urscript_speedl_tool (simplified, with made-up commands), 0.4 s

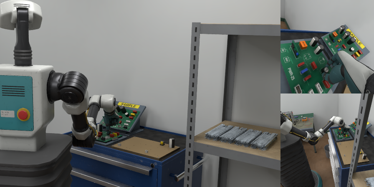R -163 560 1908, 0 100 4, 8 -4 100, 9, tips 14 29 124, 15 61 125, 7 44 65, -10 43 57, -22 41 52. Base. Camera 590, 0 18 98, 100 -3 0

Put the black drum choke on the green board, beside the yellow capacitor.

speedl(in_tool([0.000, 0.001, -0.012, 0.00, 0.00, 0.00]), a=5)
rq_move(255)
set_thumb([0.000, 0.000, 0.000])
set_index([0.000, 0.000, 0.000])
set_middle([0.000, 0.000, 0.000])
set_ring([0.000, 0.000, 0.000])
set_little([0.000, 0.000, 0.000])
set_base([0.000, 0.000, 0.000])
